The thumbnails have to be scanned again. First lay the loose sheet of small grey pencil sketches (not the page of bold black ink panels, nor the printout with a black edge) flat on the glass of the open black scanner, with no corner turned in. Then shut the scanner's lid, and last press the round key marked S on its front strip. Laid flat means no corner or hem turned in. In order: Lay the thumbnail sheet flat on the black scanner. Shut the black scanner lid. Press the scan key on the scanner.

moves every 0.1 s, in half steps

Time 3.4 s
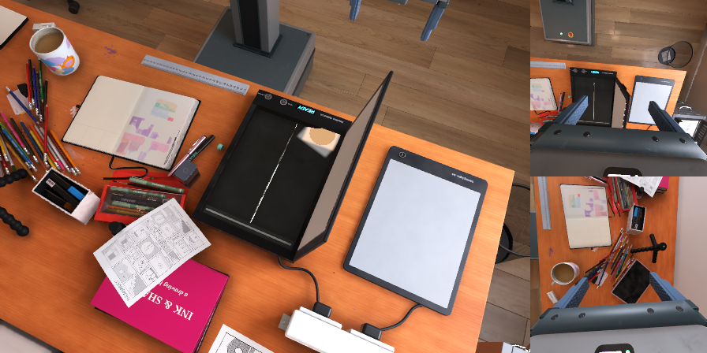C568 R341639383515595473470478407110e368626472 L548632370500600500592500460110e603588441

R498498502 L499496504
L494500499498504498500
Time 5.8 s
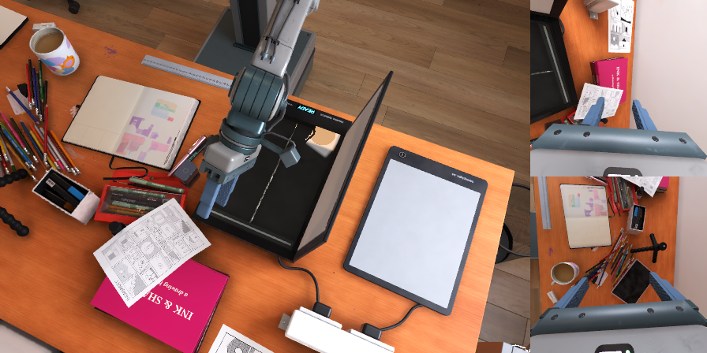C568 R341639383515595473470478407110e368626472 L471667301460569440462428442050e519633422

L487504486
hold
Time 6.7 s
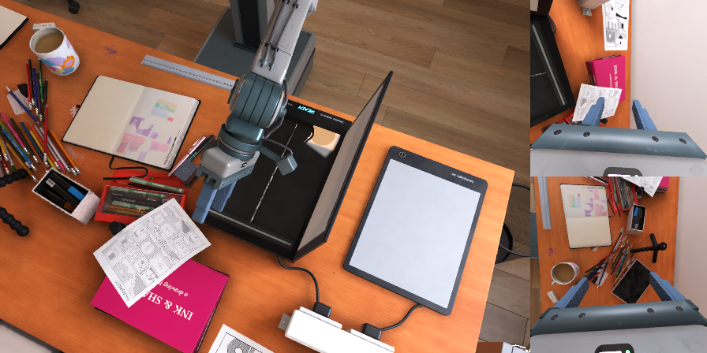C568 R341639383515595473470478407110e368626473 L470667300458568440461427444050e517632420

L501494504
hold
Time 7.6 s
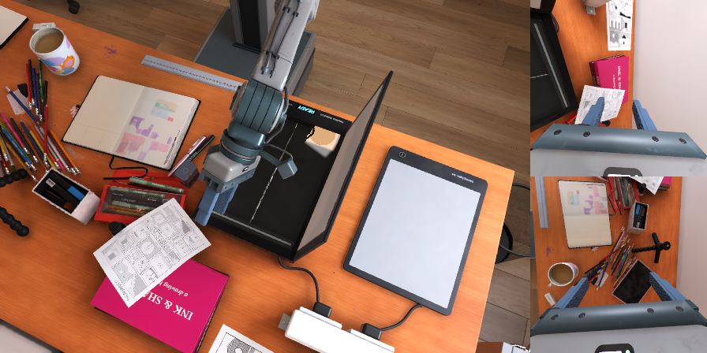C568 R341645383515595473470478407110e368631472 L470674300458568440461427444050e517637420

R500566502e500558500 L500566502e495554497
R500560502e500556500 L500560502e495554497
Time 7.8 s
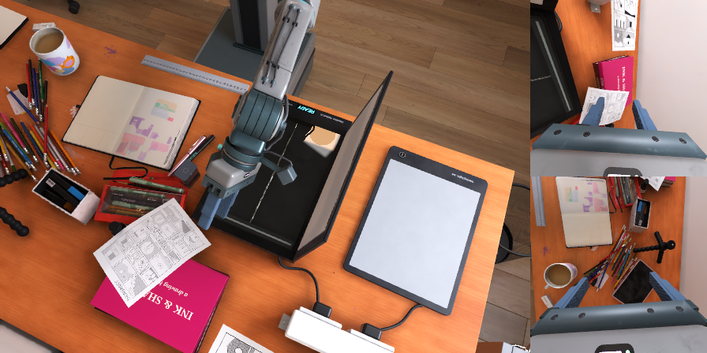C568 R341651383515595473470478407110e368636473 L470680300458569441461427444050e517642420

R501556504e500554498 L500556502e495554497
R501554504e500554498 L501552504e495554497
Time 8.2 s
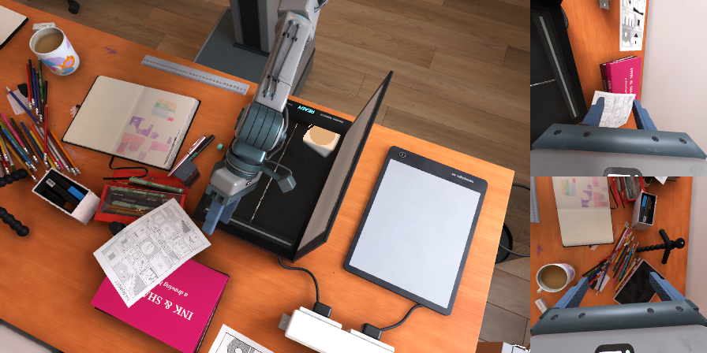C568 R341661383515595473470478407110e368645473 L470689300458568441461427444050e517651420

R498550502e499552496 L500550502e497552496
R498552502e499552496 L500552502e495552497
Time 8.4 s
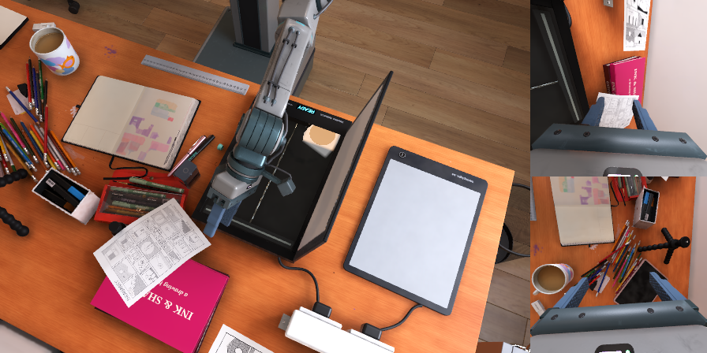C568 R341665383515595473470478407110e368650473 L470693300458568440461427444050e517656420

R500552502e499552496 L500552502e497552496
R500544502e499550494 L500544502e497552496
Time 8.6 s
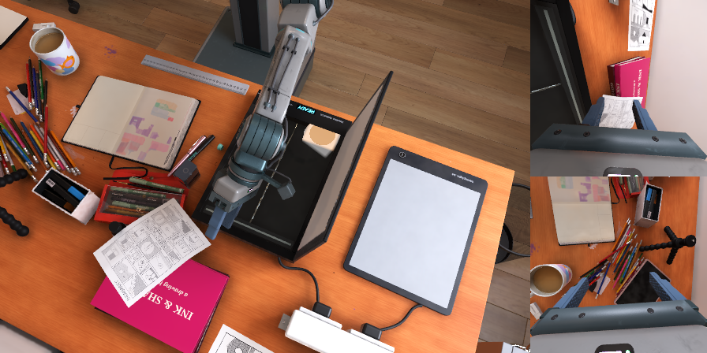C568 R341670383515595473470478407110e368654473 L470698300458568441461427444050e517660420

R500530502e498540492 L500530502e497544496
R500514502
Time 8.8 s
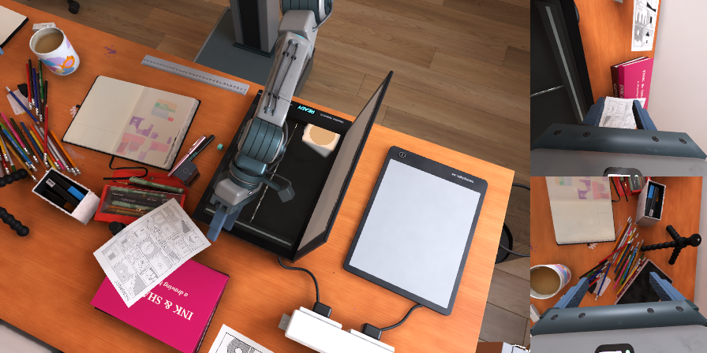C568 R341672383515595473470478407110e368658473 L470701300458568440461427444050e517665420

hold
hold
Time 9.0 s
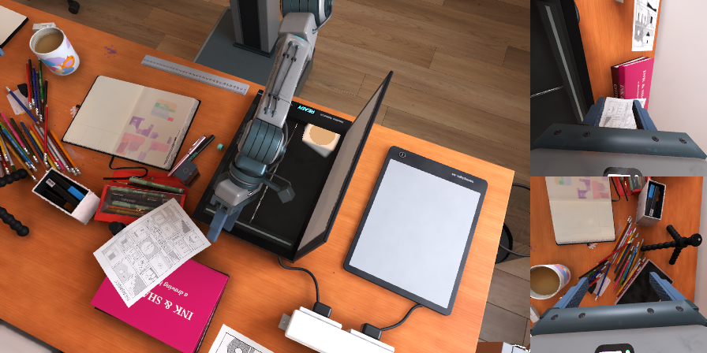C568 R341673383515595473470478407110e368660472 L470701300458568440461427444050e518666420

hold
L495508495
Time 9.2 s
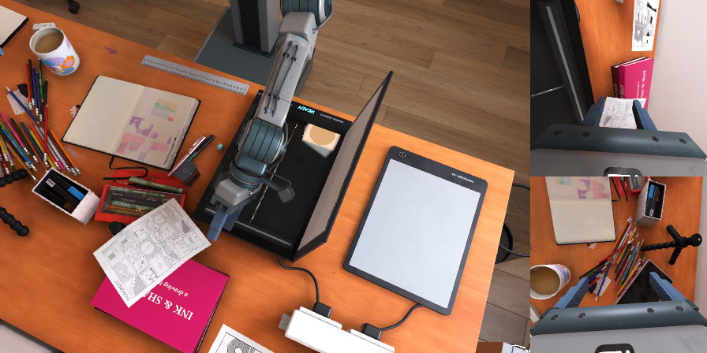C568 R341672383515595473470478407110e368660472 L470701300458568440461427444050e518666420

L488520484498502500504
L480536472
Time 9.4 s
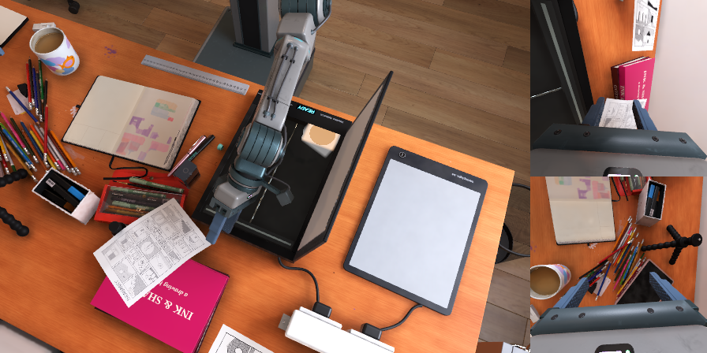C568 R341673383515595473470478407110e368660472 L469703298458568440461427444050e517665419

L476548464
L474548465
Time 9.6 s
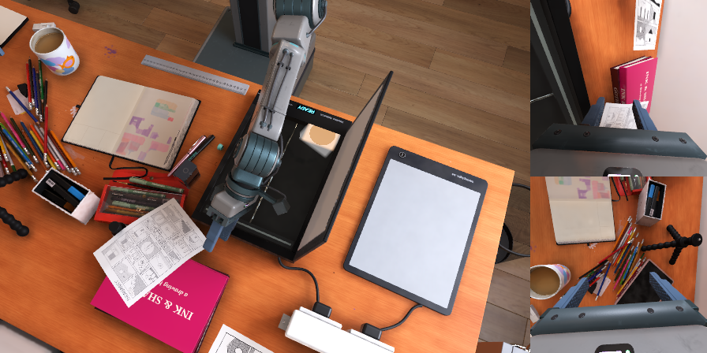C568 R341673383515595473470478407110e368660472 L467707295457568440461427445050e514663417

L475544470500500498500
L476534483
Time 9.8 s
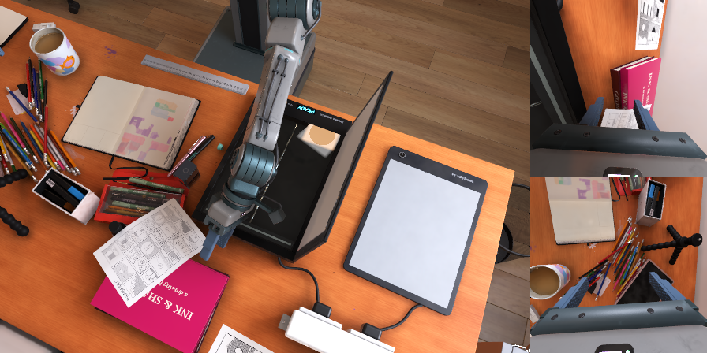C568 R341673383515595473470478407110e368660472 L465711292457568440460427445054e510659413

L474526493
L470514504
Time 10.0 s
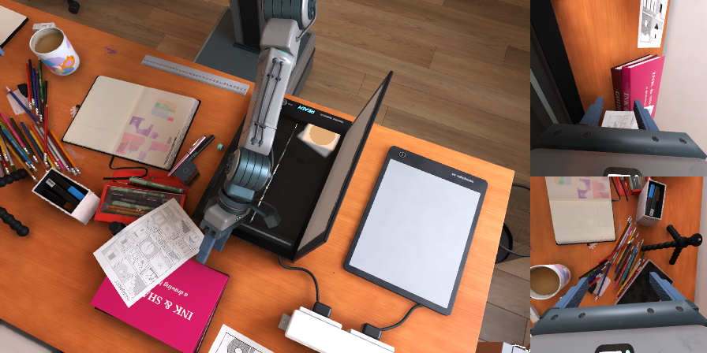C568 R341673383515595473470478407110e368660472 L463713291457568440460427445054e508657411

L468506511
L468494513
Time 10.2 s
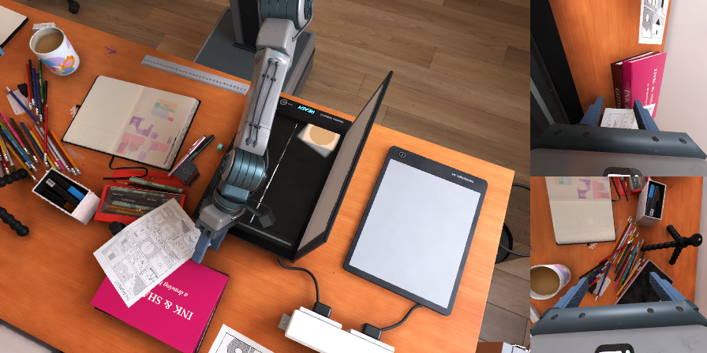C568 R341673383515595473470478407110e368660472 L460714292458568440460427445054e506657411

L470484512
L479470508
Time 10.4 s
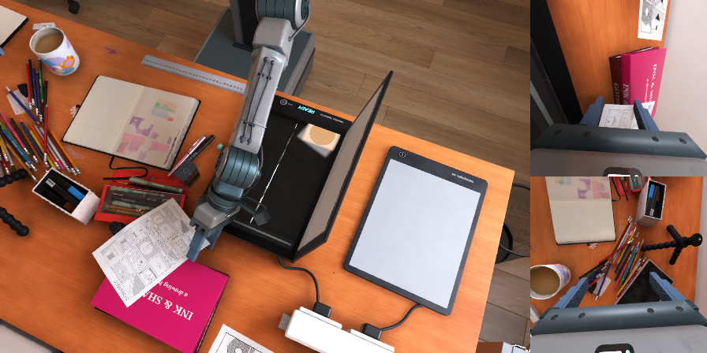C568 R341673383515595473470478407110e368660472 L458713293458568440460427445054e505657412

L488460502500500500460
L494460501500500500460
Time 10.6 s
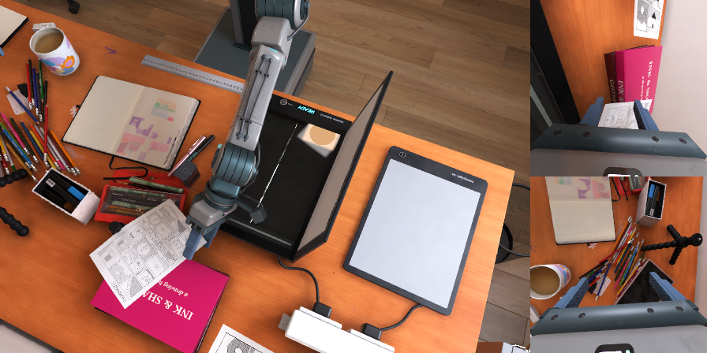C568 R341673383515595473470478407110e368660472 L457710293458568440460427445054e504658412

L498464500500500500460
L500472502
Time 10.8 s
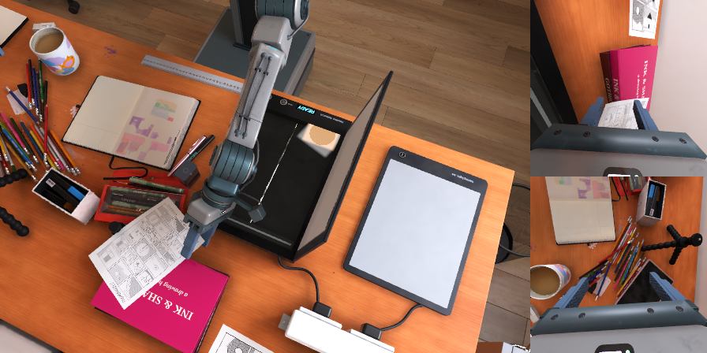C568 R341673383515595473470478407110e368660472 L456708293458568440460427445053e504658412

L500478502500500500460
L500480502500500500469
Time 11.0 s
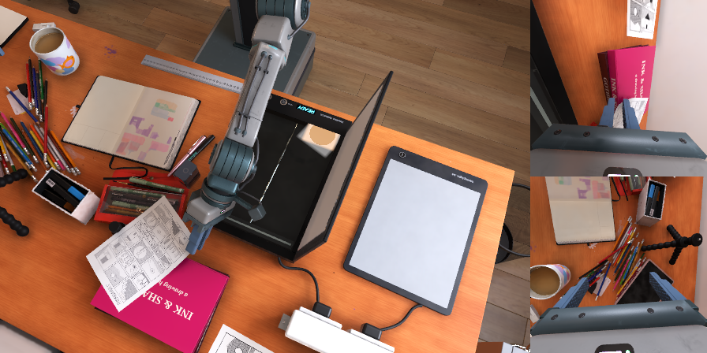C568 R341673383515595473470478407110e368660472 L456706293458568440460427445014e505658413

L500482502
L501478504
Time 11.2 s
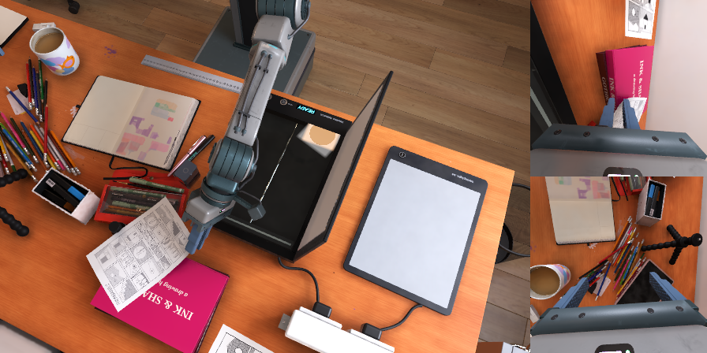C568 R341673383515595473470478407110e368660472 L456704293458568440460427445004e505658413

L503472504500502498500
L504458507500502492500
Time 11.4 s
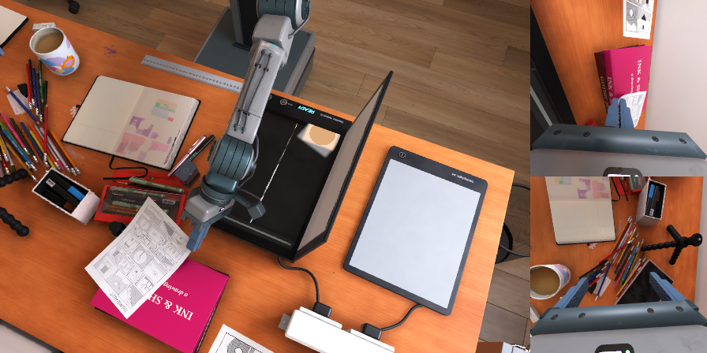C568 R341673383515595473470478407110e368660472 L456702293458569441459427445002e505658413

L506444509501504485500
L504420509503506483500
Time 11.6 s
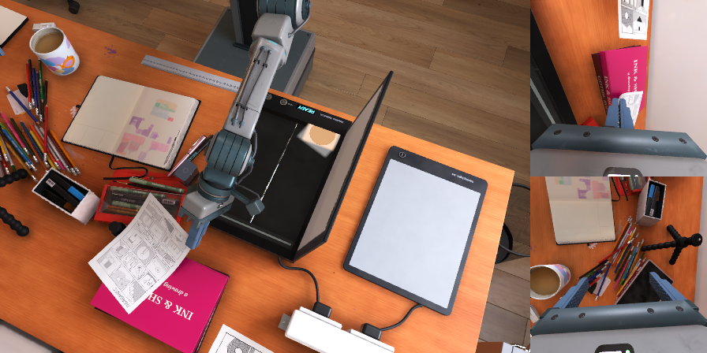C568 R341673383515595473470478407110e368660472 L457698293460571441455429445002e505659413

L504404507502506481500
L503404505503506483500
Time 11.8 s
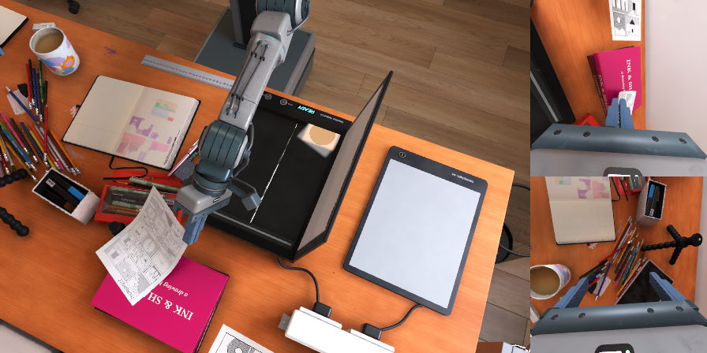C568 R341673383515595473470478407110e368660472 L457690294463573443451432445002e505658412

L501418504503504487500
L500444502
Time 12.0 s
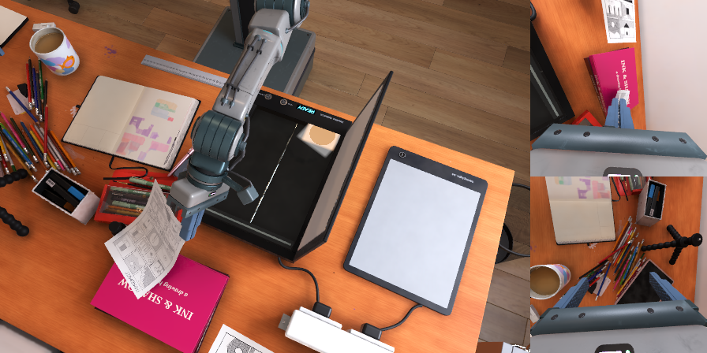C568 R341673383515595473470478407110e368660472 L457684294465575444448434445002e504656411

hold
hold
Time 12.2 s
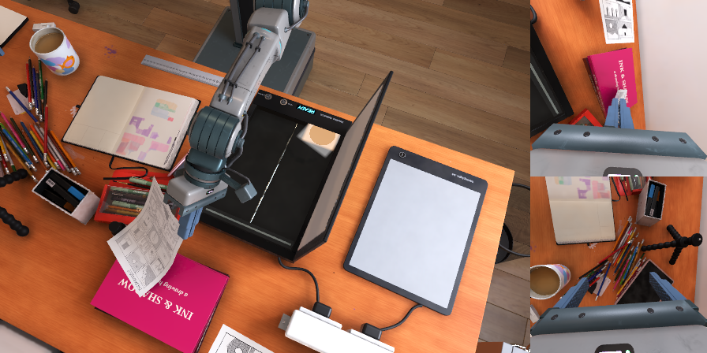C568 R341673383515595473470478407110e368660472 L457682294465575444447435445002e504655410

hold
hold
hold
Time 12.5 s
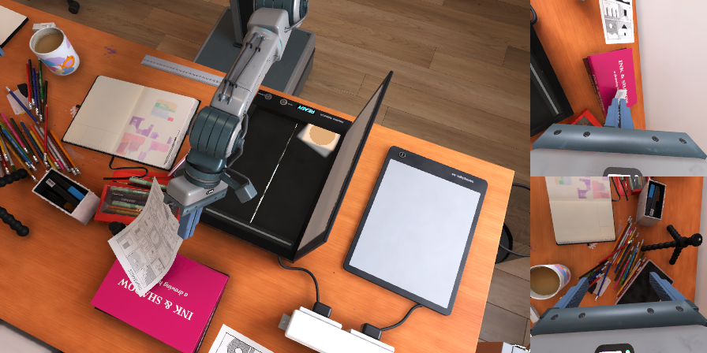C568 R341673383515595473470478407110e368660472 L457682294465575444447435445002e504655410

L503482504504498497500
L506464507509494496500
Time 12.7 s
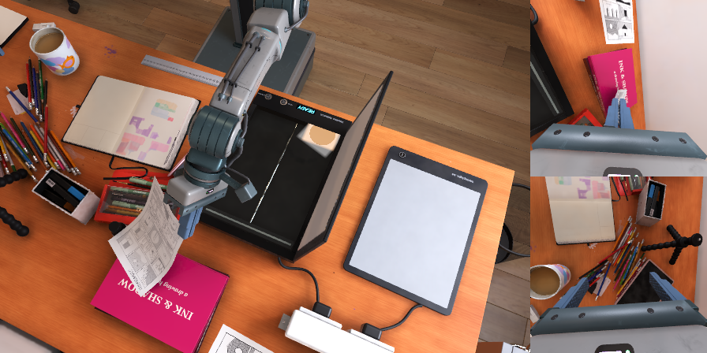C568 R341673383515595473470478407110e368660472 L457681294466576445447436444002e504655410

L509432512517490494500
L512406520525484493500
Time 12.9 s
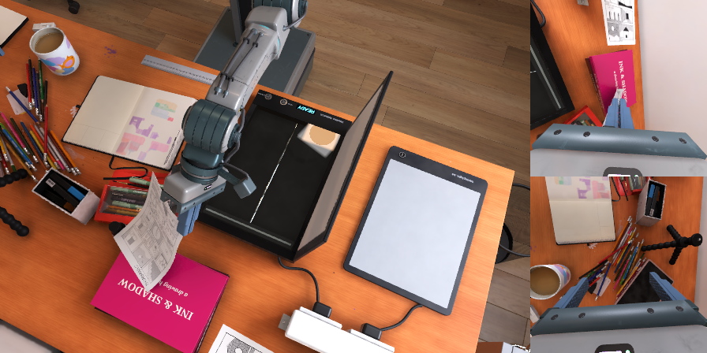C568 R341673383515595473470478407110e368660472 L458675295469579447448439440002e503654409

L518390529532476495500
L524390536536466498500
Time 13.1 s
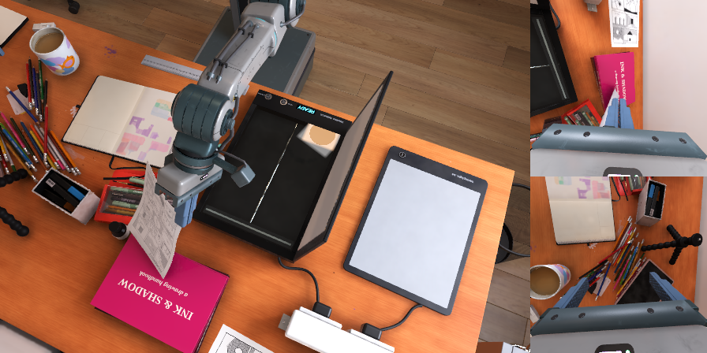C568 R341673383515595473470478407110e368660472 L459666297473584453452446431002e501650406

L525410540538452506500
L523436542538436517500
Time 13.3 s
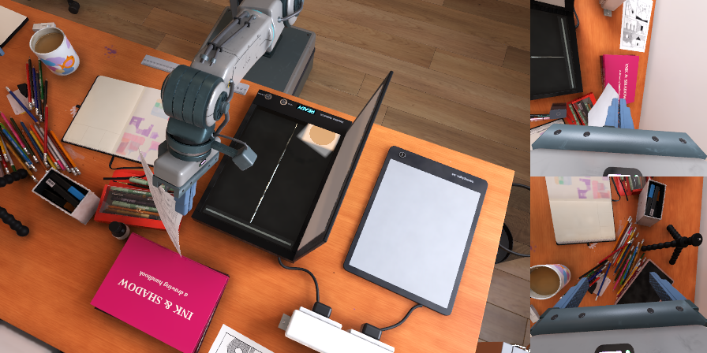C568 R341673383515595473470478407110e368660472 L461659300478588459463453420002e500646403

L521464541538422525500
L516484539537412531500
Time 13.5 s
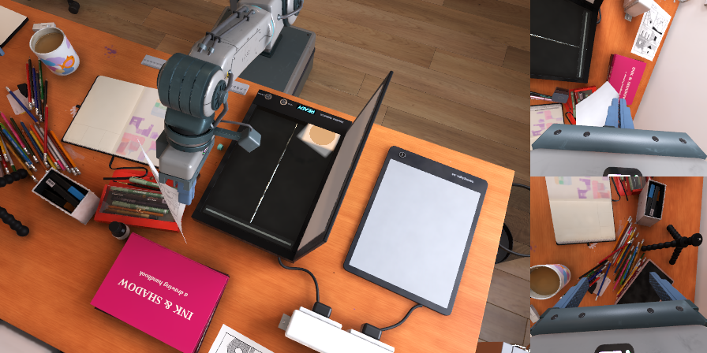C568 R341673383515595473470478407110e368660472 L463657303480591463486460409002e500645402

L514494538536406533500
L514500540534404534500
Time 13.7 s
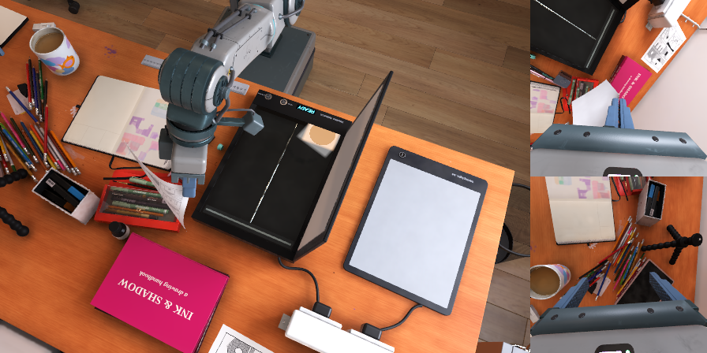C568 R341673383515595473470478407110e368660472 L464657306480592467514470406002e501645402

L514500540531402532500
L514500538529400533500
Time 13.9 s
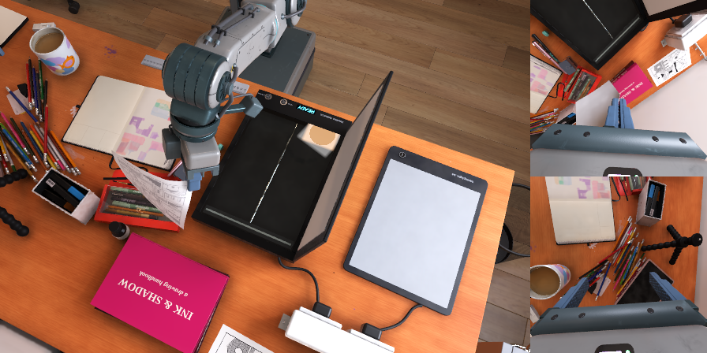C568 R341673383515595473470478407110e368660472 L465657309481593470542480411002e502646403

L512502538527400533500
L512502538527398533500
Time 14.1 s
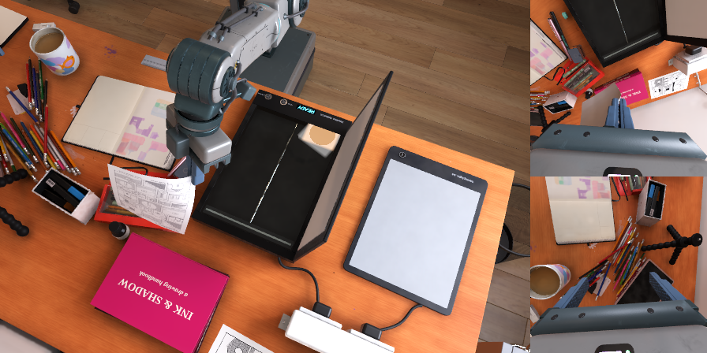C568 R341673383515595473470478407110e368660472 L466657312480594471567491426002e503648404

L512502538525398534500
L512502538525400534500
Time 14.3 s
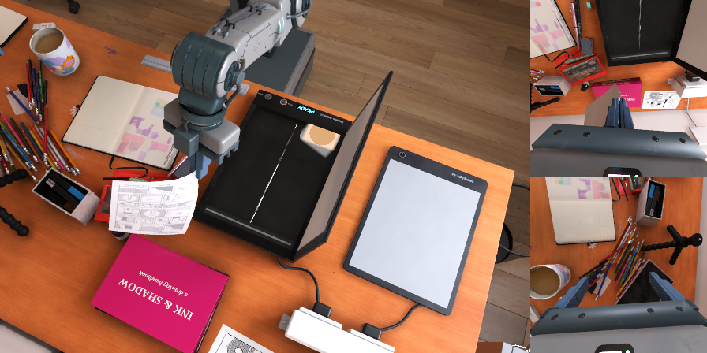C568 R341673383515595473470478407110e368660472 L467658315479594472585503448002e504649405

L512502538524400536500
L514500538524400536500
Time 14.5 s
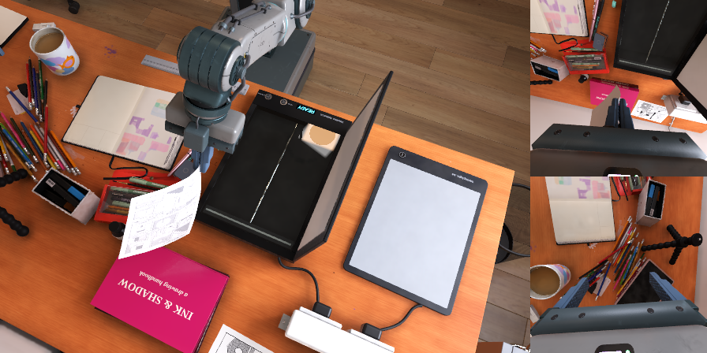C568 R341673383515595473470478407110e368660472 L468658318478594472595515474002e506652407

L514500538524400538500
L514500538525400540500
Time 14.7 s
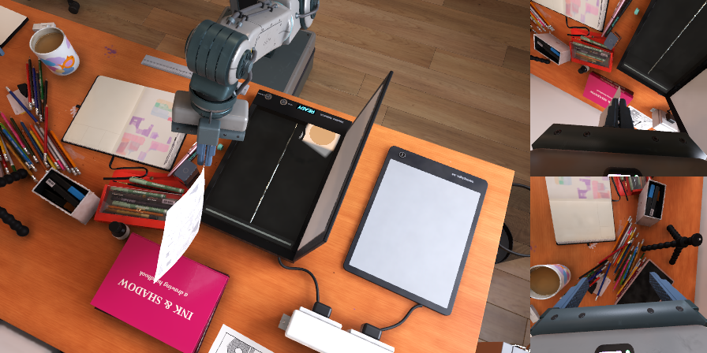C568 R341673383515595473470478407110e368660472 L469658321476593472597526503002e509654408

L513502540525402540500
L515506542523406540500
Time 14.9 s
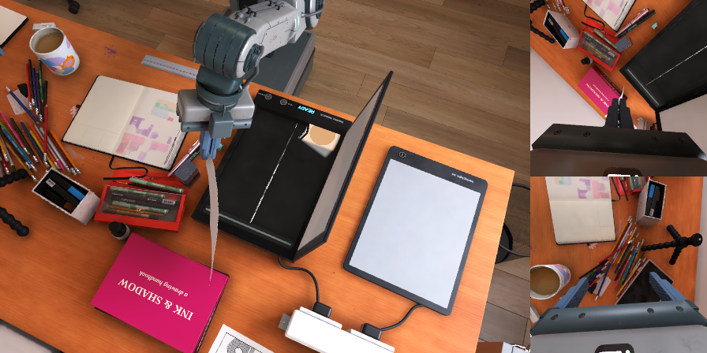C568 R341673383515595473470478407110e368660472 L470658324473592471588535531002e511657411

L520516549520418539500
L526532558516432536500
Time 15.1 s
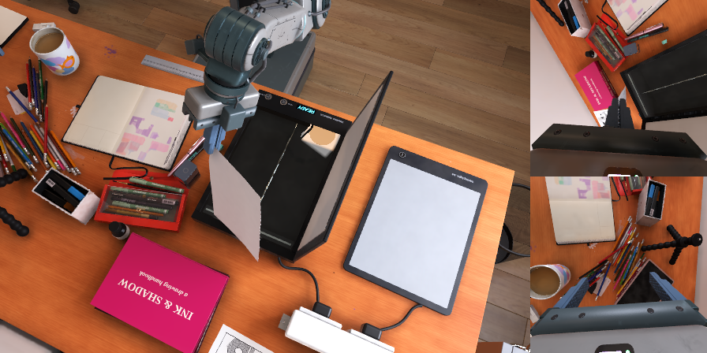C568 R341673383515595473470478407110e368660472 L472660328470590469574542552002e515660413

L535552570508450529500
L542568581501466524500
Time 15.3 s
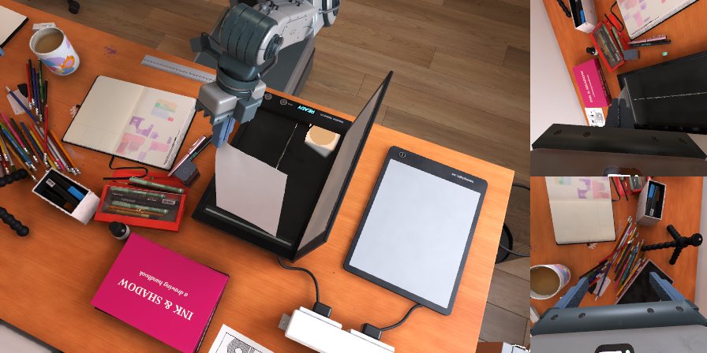C568 R341673383515595473470478407110e368660472 L475665334468589467563546563002e521665419

L547580588495478524500
L547584590492486522500
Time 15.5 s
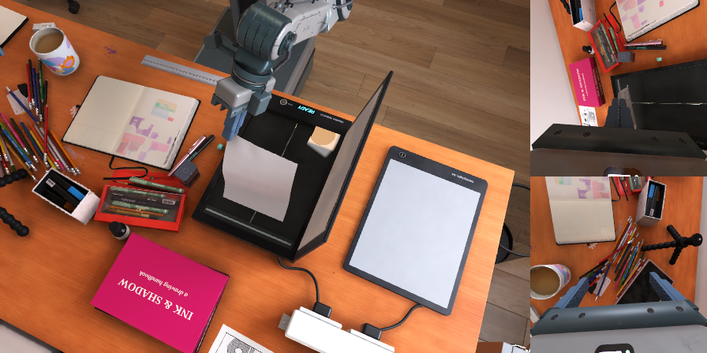C568 R341673383515595473470478407110e368660472 L478671341464586463556551565002e530670428

L545584589488488523500
L542584585487490525500
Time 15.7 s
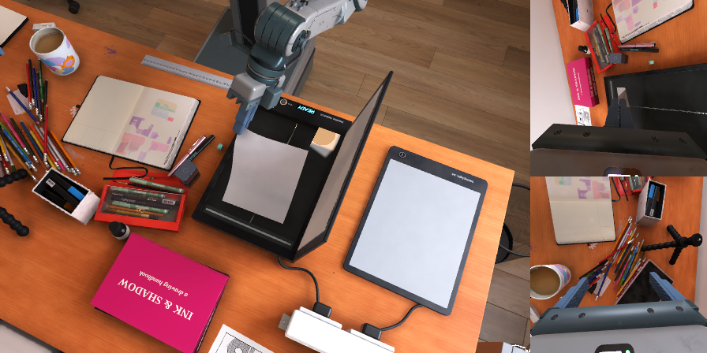C568 R341673383515595473470478407110e368660472 L482679348460582459550557565002e541674438

L539584578485492526500
L537582570483496526500
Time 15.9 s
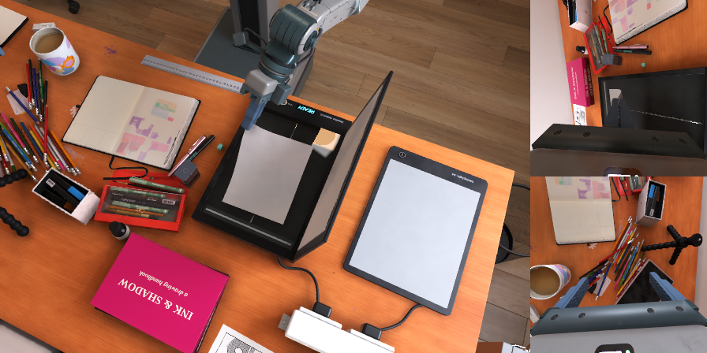C568 R341673383515595473470478407110e368660472 L485686354455577455544563564002e551676449

L531580561481498524500
L528576553478500523500
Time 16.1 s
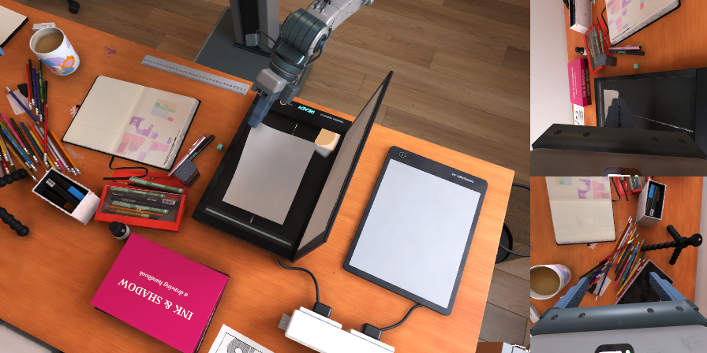C568 R341673383515595473470478407110e368660472 L488693359450571450539569560002e560676458

L522570546478500521500
L520564539477502517500
